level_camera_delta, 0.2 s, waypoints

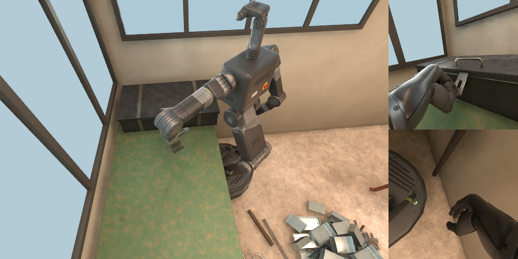R 452 1440 1229, 25 96 -14, -65 27 71, 16, tips 15 31 125, 21 62 126, 4 62 125, -13 62 122, -27 65 110. L -161 1023 877, 2 67 74, 71 51 -48, 0, tips 21 -44 80, 17 -47 124, 7 -44 75, -10 -40 66, -22 -39 60. Base. Camera 1933, 0 77 64, 100 0 0

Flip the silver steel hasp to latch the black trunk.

R500500500500500500499t500499500i500500500m500500500 L500510505506494497500t500500500i500498501m500501501r500500500l500500501 B500500500
